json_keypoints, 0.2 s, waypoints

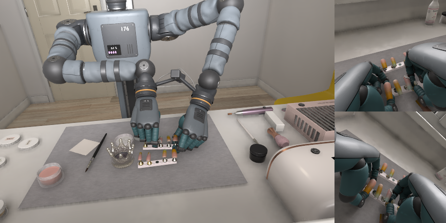R 478 99 12, 10 2 -100, 99 -8 9, 0, tips 17 37 106, 19 53 107, 6 44 65, -10 41 58, -21 40 53. L 488 149 3, -3 -54 -84, -100 5 0, 3, tips 16 -33 107, 18 -58 109, 6 -45 63, -10 -43 57, -22 -42 52. Camera 983 102 384, -88 6 -47, 10 99 -5
{"right": {"points": [466.3, 96.7, 131.1, 467.9, 100.1, 10.8, 487.8, 98.5, 12.7], "thumb": [17.3, 37.4, 105.5], "index": [19.0, 52.7, 107.4], "middle": [6.4, 44.0, 65.2], "ring": [-9.8, 41.2, 57.8], "little": [-21.2, 40.0, 52.5]}, "left": {"points": [490.8, 214.5, 104.0, 475.9, 150.0, 3.2, 499.2, 149.0, 3.1], "thumb": [16.2, -33.4, 106.5], "index": [18.2, -58.2, 108.5], "middle": [6.2, -45.2, 63.3], "ring": [-10.0, -43.0, 56.8], "little": [-22.3, -41.7, 51.6]}}

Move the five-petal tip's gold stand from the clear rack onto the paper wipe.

{"right": {"points": [466.8, 96.8, 132.6, 468.4, 100.1, 12.2, 488.3, 98.6, 14.1], "thumb": [18.4, 45.5, 102.5], "index": [20.4, 45.7, 103.2], "middle": [6.4, 45.0, 63.2], "ring": [-9.8, 42.0, 56.3], "little": [-20.7, 40.1, 52.3]}, "left": {"points": [490.8, 214.6, 103.6, 477.5, 150.0, 2.9, 497.7, 149.1, 2.8], "thumb": [16.8, -37.6, 104.4], "index": [19.2, -52.2, 105.4], "middle": [6.3, -44.4, 63.0], "ring": [-10.3, -42.5, 56.1], "little": [-22.0, -41.7, 51.7]}}
